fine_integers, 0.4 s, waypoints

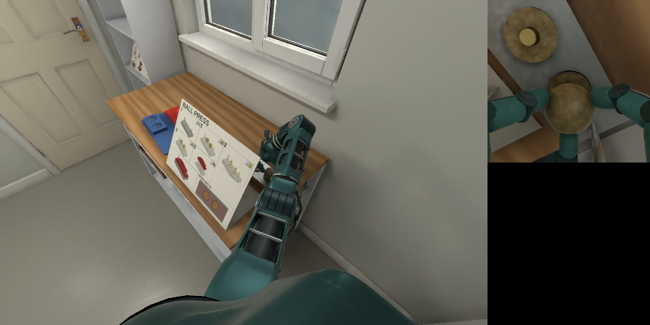R 364 -478 71, 0 0 -100, -89 -45 0, 43, tips 0 -29 152, 27 15 152, -26 15 152. Base. Head -45 49. Camera 86 -56 688, 47 -47 -75, -70 -71 0
36382,-47829,7115,26703,-16511,-14,4349,0,-2916,15221,2652,1531,15190,-2627,1517,15224,0,0,0,-7819,8492

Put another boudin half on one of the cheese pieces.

36681,-48027,5610,26700,-16516,-8,2855,0,-2449,15006,2141,925,14923,-2329,1118,15116,-3,0,-1,-7797,8498
